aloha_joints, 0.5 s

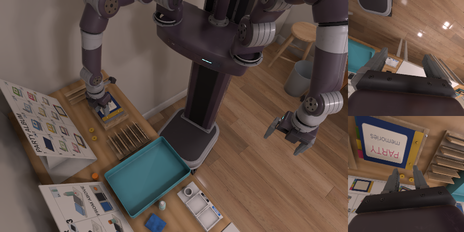R joints 7 62 10 91 1 15 -15, 482 -242 902, 3 0 -100, -12 99 -1, 38. L joints 48 13 29 102 0 36 -48, 302 453 1110, 0 0 -100, 0 100 0, 94. Torso joints 860. Base. Camera 806 318 1765, -48 -27 -83, -56 82 6
[0.833, 0.235, 0.501, 1.774, 0.001, 0.632, -0.834, 1.00, 0.130, 1.080, 0.179, 1.580, 0.012, 0.268, -0.266, 0.40, 0.860, 0.000, 0.000, 0.000]

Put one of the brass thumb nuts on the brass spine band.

[0.833, 0.234, 0.502, 1.774, 0.001, 0.632, -0.834, 1.00, 0.135, 1.080, 0.173, 1.568, -0.008, 0.276, -0.329, 0.40, 0.860, 0.000, 0.000, 0.000]
